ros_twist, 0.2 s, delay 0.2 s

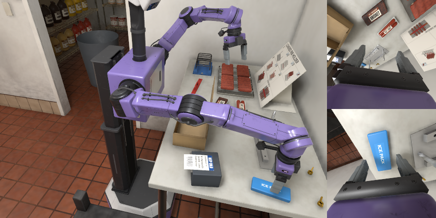R 682 -320 70, 0 0 -100, 15 99 0, 80. L 491 198 301, 24 -15 -96, 80 59 11, 88. Base. Camera 406 -918 774, -20 78 -60, 97 26 1

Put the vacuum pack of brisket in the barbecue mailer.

right_twist: {linear: {x: 0.003, y: 0.001, z: -0.003}, angular: {x: 0.01, y: 0.01, z: 0.00}}
right_gripper: {position: 0.080}
left_twist: {linear: {x: -0.036, y: 0.006, z: -0.247}, angular: {x: 0.37, y: 0.22, z: -1.14}}
left_gripper: {position: 0.084}
cmd_vel: {linear: {x: 0.000, y: 0.000}, angular: {z: 0.00}}
